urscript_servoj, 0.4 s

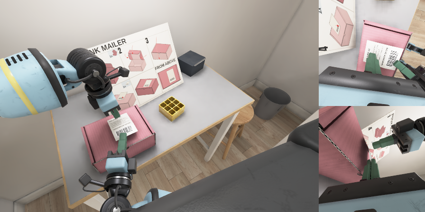R joints 32 1 -65 103 -76 -87 -18, 439 -14 913, 95 -31 -4, 4 1 100, 0. L joints 109 11 -96 79 -89 76 -14, 527 -11 932, 2 -14 -99, -99 -14 0, 0. Torso joints 452. Base. Camera 159 -29 1363, 61 -24 -76, -37 -93 0
servoj([0.5563, 0.0113, -1.1421, 1.7911, -1.3316, -1.5149, -0.3055]) # right
rq_move(255) # right
servoj([1.9014, 0.1987, -1.6691, 1.3781, -1.5489, 1.3261, -0.2517]) # left
rq_move(255) # left
set_torso([0.452])
set_base([0.000, 0.000, 0.0000])

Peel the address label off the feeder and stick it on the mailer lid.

servoj([0.5367, -0.0047, -1.1147, 1.8265, -1.2601, -1.5270, -0.4027]) # right
servoj([1.8508, 0.1905, -1.6958, 1.3561, -1.5879, 1.2799, -0.2597]) # left
